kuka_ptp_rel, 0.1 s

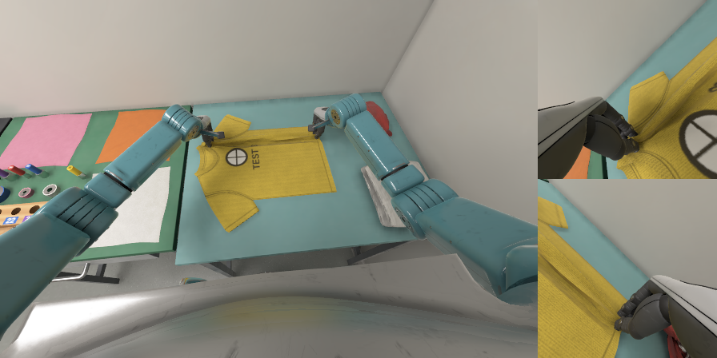R joints 39 18 -27 73 16 -61 21, 613 -232 23, 1 0 -100, 100 0 1, 0, tips 16 36 125, 21 51 126, 6 49 124. L joints 49 18 -51 70 18 -61 42, 615 150 22, 1 0 -100, -100 0 -1, 0, tips 14 -36 125, 21 -50 125, 3 -49 125. Torso joints 339. Base. Head -6 60. Camera 125 -7 578, 50 -5 -87, -10 -99 0

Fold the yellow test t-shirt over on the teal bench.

R: PTP_REL {A1 0.00, A2 0.50, A3 0.26, A4 2.22, A5 -0.25, A6 -1.33, A7 0.34}
L: PTP_REL {A1 0.20, A2 0.72, A3 0.47, A4 2.22, A5 0.09, A6 -1.41, A7 0.12}
L: SET_index({index_x -0.1, index_y 1.0, index_z -0.3})
